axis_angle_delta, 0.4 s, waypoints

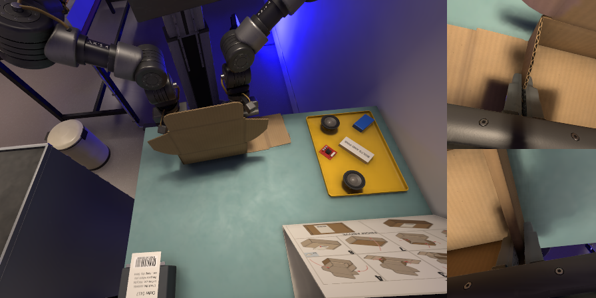R 463 -158 890, 0 0 -100, -16 -99 0, 9. L 547 51 880, 42 -7 -91, -15 -99 0, 3. Base. Camera 944 -91 1522, -49 8 -87, 31 95 -9

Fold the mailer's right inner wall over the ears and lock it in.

right position: 0.1 0.2 -1.1; rotation: -0.64 0.46 -0.61 0.1; gripper: 0.7
left position: 0.0 0.1 -0.2; rotation: -0.75 0.65 0.13 0.4; gripper: 0.1
base: 0.0 0.0 0.0
